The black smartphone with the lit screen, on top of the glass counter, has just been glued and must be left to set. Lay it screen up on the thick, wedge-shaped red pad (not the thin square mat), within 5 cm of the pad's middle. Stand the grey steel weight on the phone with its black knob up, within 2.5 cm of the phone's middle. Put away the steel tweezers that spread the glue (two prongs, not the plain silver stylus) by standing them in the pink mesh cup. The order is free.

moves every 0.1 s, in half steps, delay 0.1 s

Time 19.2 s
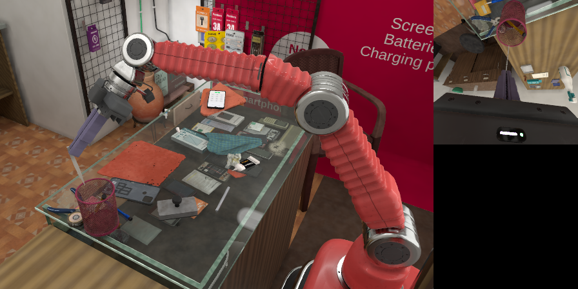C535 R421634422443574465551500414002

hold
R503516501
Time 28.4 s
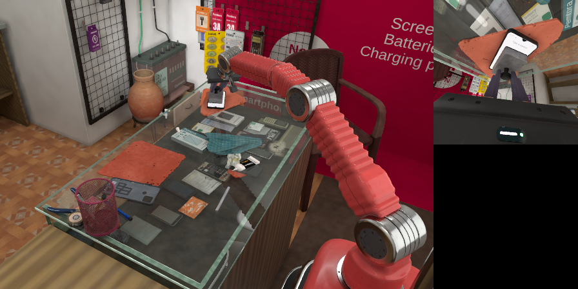C535 R508684609483575564403500475027

hold
R501492497
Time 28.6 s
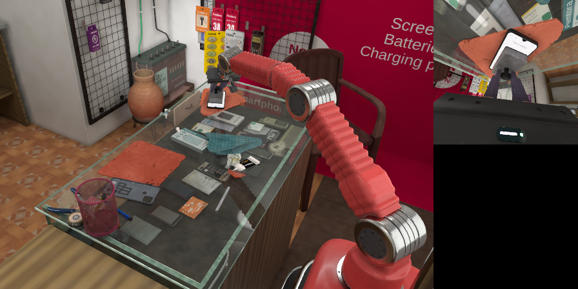C535 R508684609483575564403500475027

hold
hold
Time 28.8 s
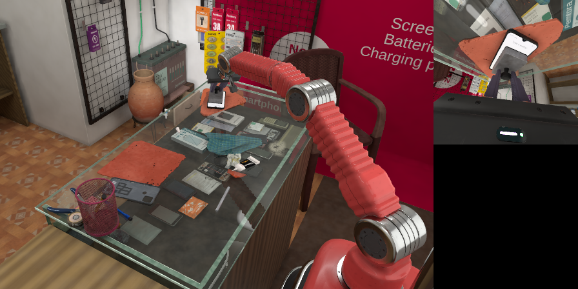C535 R508684609484575564403500475027

hold
hold
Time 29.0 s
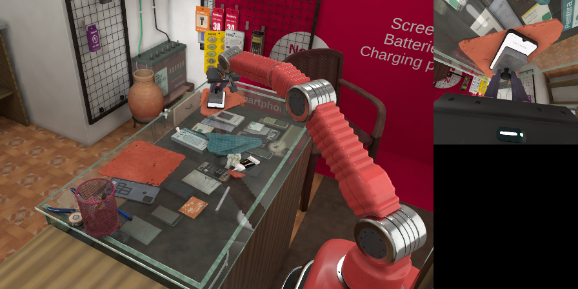C535 R508684609484575564403500475027

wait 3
R502496499500500500513
hold
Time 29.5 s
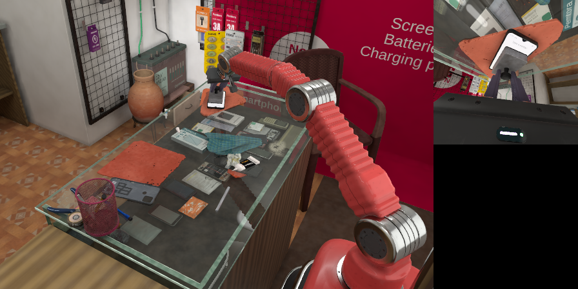C535 R508684609484575564403500475027

R500496500
hold
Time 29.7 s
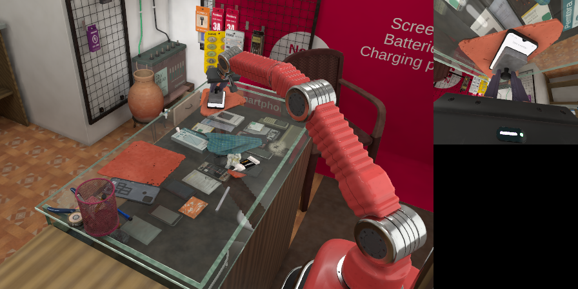C535 R508684609484576563403500475027

hold
hold
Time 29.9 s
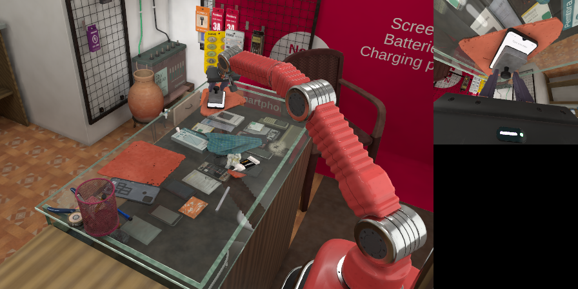C535 R508684609484575564403500475040

R502500499500500500506
hold
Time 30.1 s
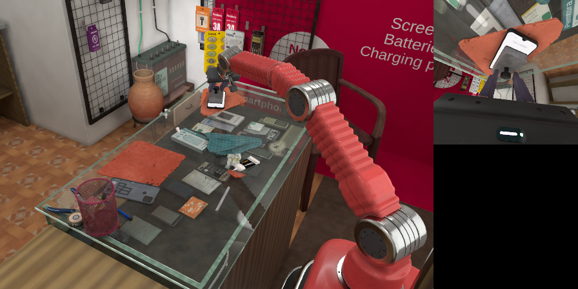C535 R508684609484575564403500475045

R501496497
R503482492
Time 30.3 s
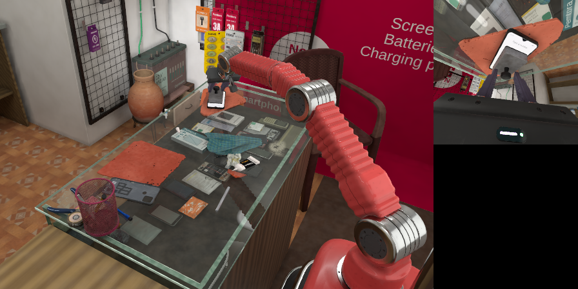C535 R508684609484575564403500475046

R505464485500500500505
R508444476
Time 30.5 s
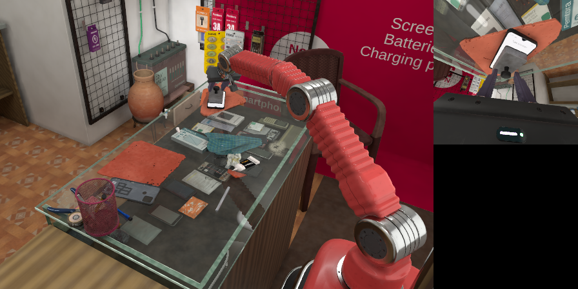C535 R508682608484575564403500475050

R512434465500500500510
R521432455
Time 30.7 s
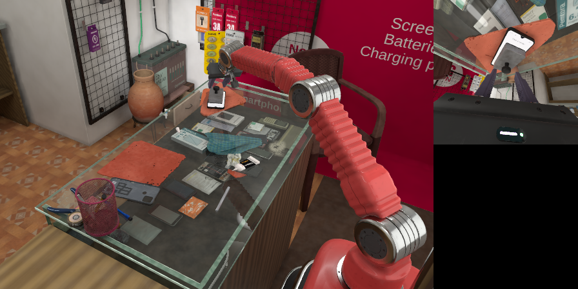C535 R509676605484575564403500475056

R527440449500500500507
R527452449
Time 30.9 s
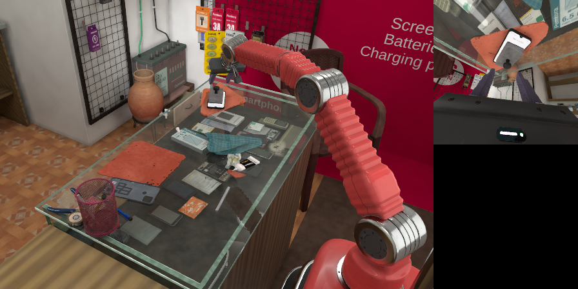C535 R511669600483575564403500475066

R525464454498500501503
R518476465
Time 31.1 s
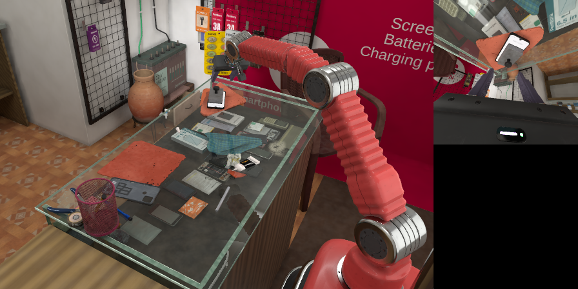C535 R514665595483575564403500475070

R515482477
R508490488
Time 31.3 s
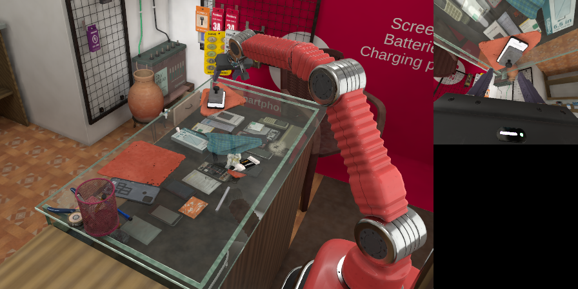C535 R516663592483575564403500475070

hold
hold
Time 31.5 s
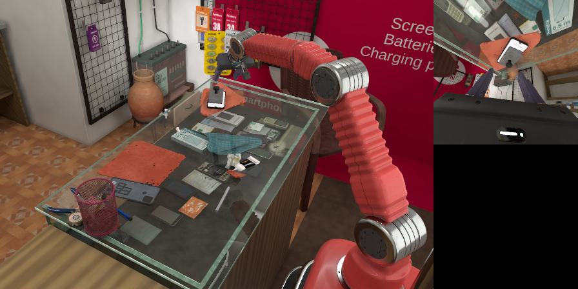C535 R516662591483575564403500475070

R500498500
hold
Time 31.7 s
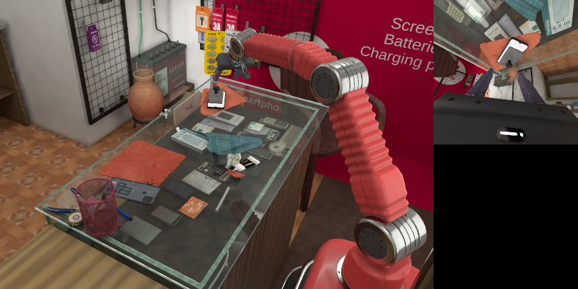C535 R516662591483575564403500475070

hold
hold
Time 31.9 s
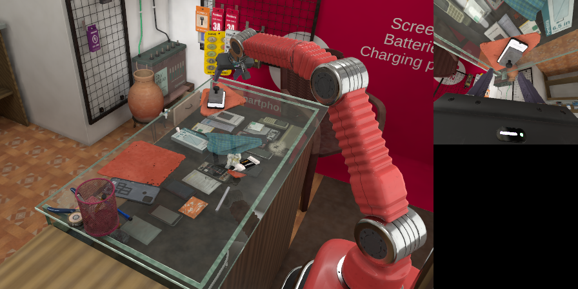C535 R516662591483575564403500475070

hold
hold
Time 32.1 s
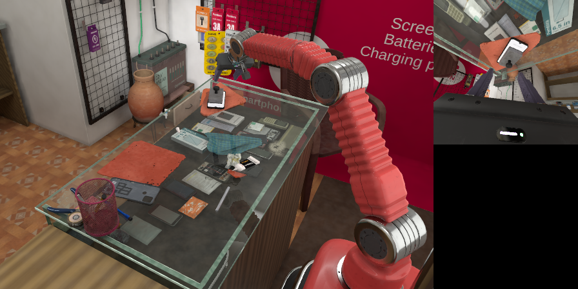C535 R516662591483575564403500475070

done
